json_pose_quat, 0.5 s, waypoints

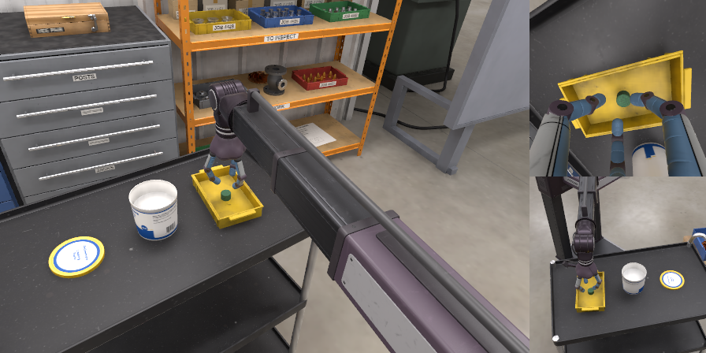R 595 -577 916, 0 -6 -100, 0 100 -6, 41, tips 0 -28 146, 25 14 147, -25 14 147. Camera 302 198 1561, 19 -77 -61, -95 -29 7
{"arm": {"position": [0.595, -0.577, 0.916], "rotation": [0.001, 0.000, -1.000, 0.028], "gripper": 0.041, "thumb": [0.000, -0.028, 0.146], "index": [0.025, 0.014, 0.147], "middle": [-0.025, 0.014, 0.147]}}

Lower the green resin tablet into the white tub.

{"arm": {"position": [0.595, -0.578, 0.893], "thumb": [0.000, -0.029, 0.146]}}
